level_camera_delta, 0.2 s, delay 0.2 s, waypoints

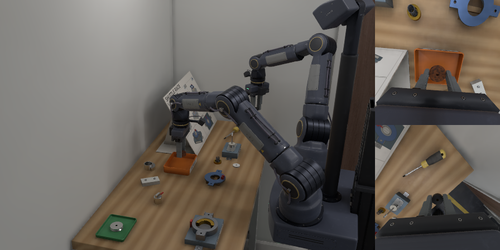R 322 738 1892, 0 100 0, 84 0 54, 26. L -30 818 1593, 0 100 0, -27 0 -96, 41. Base. Camera 1737, 0 40 92, 100 0 0

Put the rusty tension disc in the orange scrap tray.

R500500500500500500491 L500513500500500501491 B499500500
